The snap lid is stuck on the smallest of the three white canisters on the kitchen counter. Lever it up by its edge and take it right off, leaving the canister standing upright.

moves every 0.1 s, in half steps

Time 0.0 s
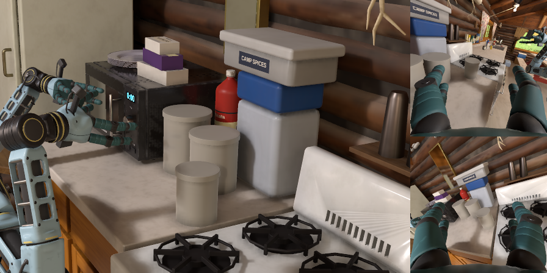C519 R452604574562507578571537440112t519434631i519566631m481566631r481434631e428672511 L413629712579507439440483421112t519566631i519434631m481434631r481566631e328683719

R498500499 L498498499
R498494499 L498494499
R498482499e500484500 L498482499e500484500
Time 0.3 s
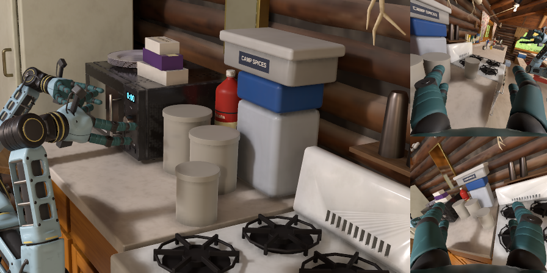C519 R452604574562507578571537440112t519434631i519566631m481566631r481434631e429672511 L413629712579507439440483421112t519566631i519434631m481434631r481566631e328683719

R496464498e500466500 L498466499e500466500
R496446498e501446498 L498446499e502448501
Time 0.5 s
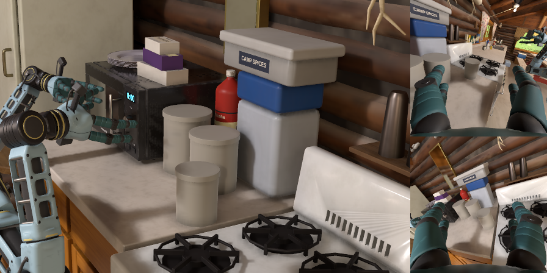C519 R453602574562507578571537440112t519434631i519566631m481566631r481434631e429670510 L413627712579507439441483421112t519566631i519434631m481434631r481566631e328681719

R496434498e500434496 L496432498e503438504
R498430499e501430494 L496430498e503434504
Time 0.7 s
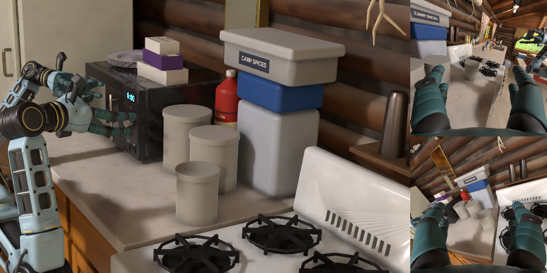C519 R452597574562507578571537440112t519434631i519566631m481566631r481434631e429666510 L413622712579507439440483421112t519566631i519434631m481434631r481566631e328677719

R498434499e499434497 L496434498e501436503
R498436499e500438500 L498438499e500438500
